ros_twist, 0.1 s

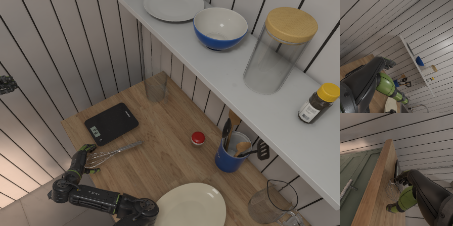R 460 -71 33, 50 -46 -74, 80 56 19, 76, tips 15 1 124, 21 92 125, 4 92 125, -12 93 122, -28 94 107. L 444 111 469, -13 -99 9, -98 14 10, 96, tips 15 12 123, 21 -106 124, 4 -106 125, -13 -107 122, -28 -104 102. Camera 95 -427 1015, 56 6 -83, 16 -99 3

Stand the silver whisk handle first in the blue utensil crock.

right_twist: {linear: {x: 0.000, y: 0.000, z: 0.000}, angular: {x: 0.00, y: 0.00, z: 0.00}}
right_gripper: {position: 0.071}
right_thumb: {thumb_x: -0.001, thumb_y: 0.060, thumb_z: 0.002}
right_index: {index_x: 0.000, index_y: -0.066, index_z: 0.000}
right_middle: {middle_x: 0.000, middle_y: -0.061, middle_z: -0.001}
right_ring: {ring_x: 0.000, ring_y: -0.059, ring_z: 0.000}
right_little: {little_x: -0.003, little_y: -0.063, little_z: 0.015}
left_twist: {linear: {x: 0.000, y: 0.000, z: 0.000}, angular: {x: 0.00, y: 0.00, z: 0.00}}
left_gripper: {position: 0.096}
left_thumb: {thumb_x: 0.000, thumb_y: 0.000, thumb_z: 0.000}
left_index: {index_x: 0.000, index_y: 0.000, index_z: 0.000}
left_middle: {middle_x: 0.000, middle_y: 0.000, middle_z: 0.000}
left_ring: {ring_x: 0.000, ring_y: 0.000, ring_z: 0.000}
left_little: {little_x: 0.000, little_y: 0.000, little_z: 0.000}
